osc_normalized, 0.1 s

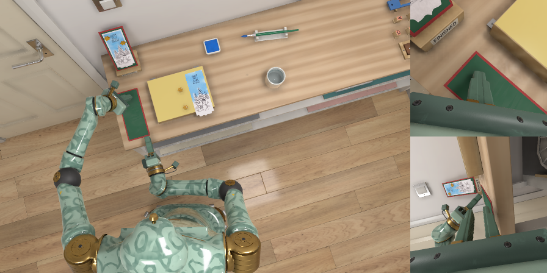R 481 109 30, 96 26 -7, -7 -2 -100, 18. L 668 195 24, 39 -40 -83, -71 -70 0, 0. Base. Camera 251 -137 1471, 16 0 -99, -2 -100 -1

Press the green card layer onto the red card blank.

[0.031, -0.138, 0.022, -0.001, -0.007, 0.000, 0.64, -0.101, -0.026, 0.008, 0.000, 0.000, 0.000, 1.00, 0.000, 0.000, 0.000]
